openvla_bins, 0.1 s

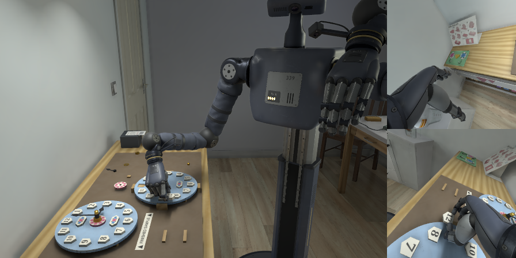R -93 253 1011, 31 91 27, -4 30 -95, 13, tips 17 27 107, 17 65 108, 6 45 63, -10 41 57, -22 41 51. L 277 -18 533, 2 95 30, 66 -24 71, 96, tips 15 12 123, 21 -106 124, 4 -106 125, -13 -107 122, -28 -104 102. Base. Camera 607, -2 -95 -30

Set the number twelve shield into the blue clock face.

116 124 139 129 127 128 0 128 128 128 128 128 128 128 128 128 128 128 128 128 128 128 128 128 128 128 128 128 255 128 128 128 128 128 128 128 128 128 128 128 128 128 128 128 128 128 128
